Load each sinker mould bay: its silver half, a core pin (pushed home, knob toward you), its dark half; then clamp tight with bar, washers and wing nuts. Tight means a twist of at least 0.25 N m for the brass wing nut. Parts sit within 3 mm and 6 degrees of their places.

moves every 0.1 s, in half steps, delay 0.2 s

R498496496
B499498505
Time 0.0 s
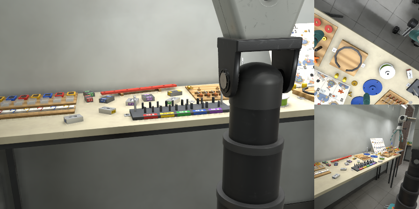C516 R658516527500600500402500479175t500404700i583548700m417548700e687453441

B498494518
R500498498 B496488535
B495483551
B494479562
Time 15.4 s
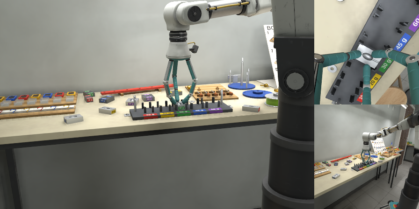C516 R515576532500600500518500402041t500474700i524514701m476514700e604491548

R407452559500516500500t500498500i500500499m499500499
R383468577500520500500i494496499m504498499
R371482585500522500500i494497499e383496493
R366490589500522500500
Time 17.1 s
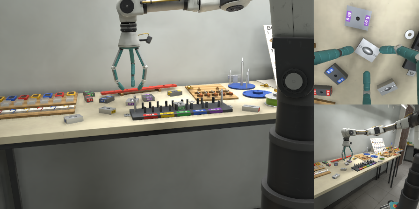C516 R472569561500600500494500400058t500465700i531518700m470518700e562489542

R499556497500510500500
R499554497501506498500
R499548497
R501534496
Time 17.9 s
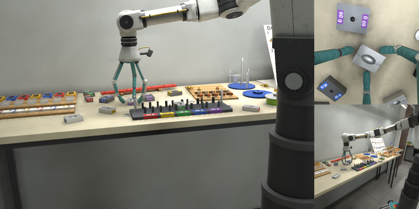C516 R472582561500600500487500401058t500465700i531518700m470518700e560495539

Rt500503500i497499500m502498500
Rt500506500i496498500m504497500
Ri496497500m504497500
Rt500506500i496497500m505498500
Rt500506500i496497500m505498500
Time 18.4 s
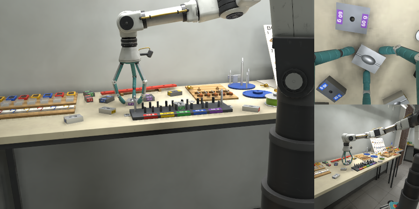C516 R472582561500600500487500401051t500469700i528516700m472516700e560495539

Rt500502499i498499499m502499499
Rt500505498i491496497m509495497
Rt500510497i484492495m515491495
Rt500513497i481491495m519490495
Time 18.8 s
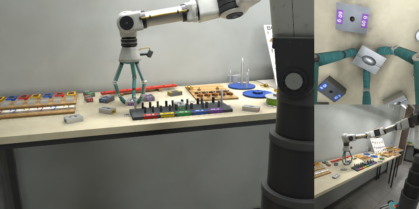C516 R472582561500600500487500401045t500473699i527514700m474515700e560495539

Rt500511497i481491495
Rm519493495
Ri481492495
Rt500508498m519494495
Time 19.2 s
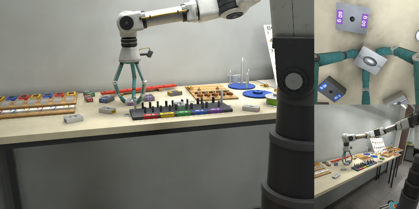C516 R472582561500600500487500401040t500477698i525513699m475512699e560495539

Ri480492495m520494495
hold
R501492498
R501468498e505482508
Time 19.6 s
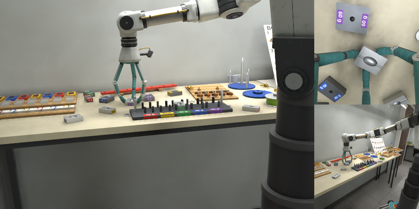C516 R472582561500600500487500401040t500477698i525513699m476513699e560495539

R508442495i480493494m520494494
R540424486500496500500
R582422470500490500500
R625432457500484500500t500507498i480494494m520494494
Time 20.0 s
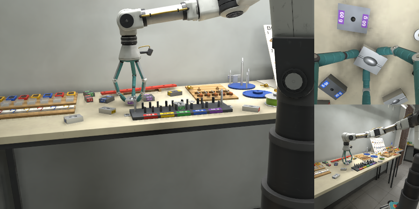C516 R472578561500600500487500401040t500477698i525514699m476513699e562492541

R655446448500480500500
R671458442500478500500e674474537
R679466437498478499500t500506499i480495495m520495495e679468526
R680468436498476499500e677460514
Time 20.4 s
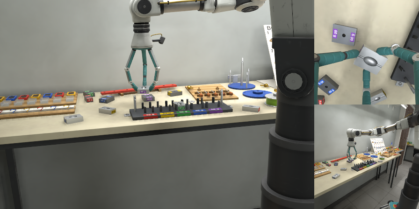C516 R490568556499600501495501400040t500477698i525514699m476514699e585488548

R683470435498476499500
R680472436498476499500
R673478439498478499500m520495494
R646504447498482496500t500505498i479495494
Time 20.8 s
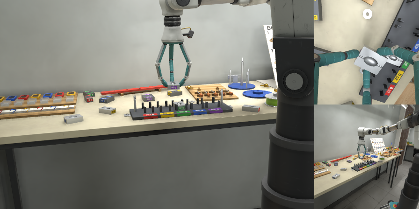C516 R521563546499600501509501400040t500478698i525514699m476514699e613482550

R607534460498486496500m521496494
R564558475t500504499
R531564485
R514548493
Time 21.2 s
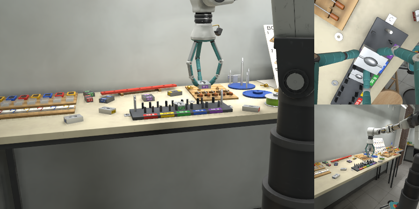C516 R539565539499600501517501401040t500478698i525515699m476515699e630478546

R505526496
hold
Rt500503499m521496494
hold
